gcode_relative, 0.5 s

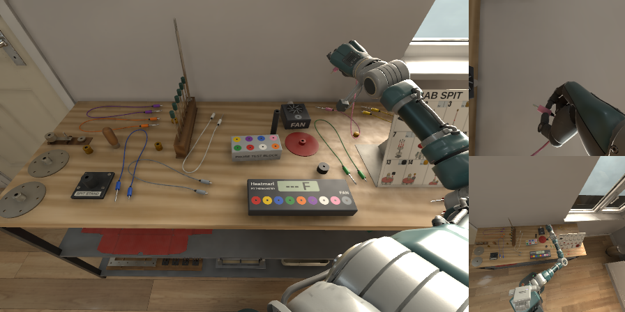R 531 -683 260, 50 -69 -52, 85 30 42, 1, tips 20 34 106, 19 56 107, 7 45 62, -10 43 55, -22 42 51. Base. Camera 119 -46 594, 57 -33 -76, -51 -86 0

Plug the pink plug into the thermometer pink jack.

G91 G1 X-35.9 Y-30.3 Z29.7 A-3.0 B-1.2 C-12.7 S0.0
M100 (thumb) -1.5 -0.1 0.9
M100 (base) 0.2 -0.2 0.0
